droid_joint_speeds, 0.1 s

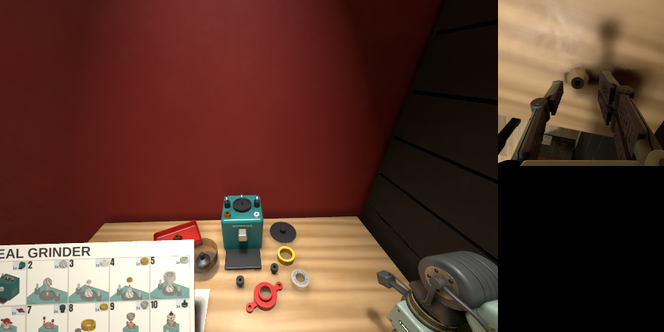R joints 106 92 -79 133 -81 97 -7, 493 -215 57, 0 0 -100, 58 -81 0, 47. Torso joints 599. Base. Camera 242 30 576, 83 29 -47, 33 -94 0

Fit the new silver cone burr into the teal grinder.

[0.02, -0.05, -0.09, 0.07, -0.09, -0.04, 0.03, 0.61, -0.001, 0.000, 0.000, 0.00]
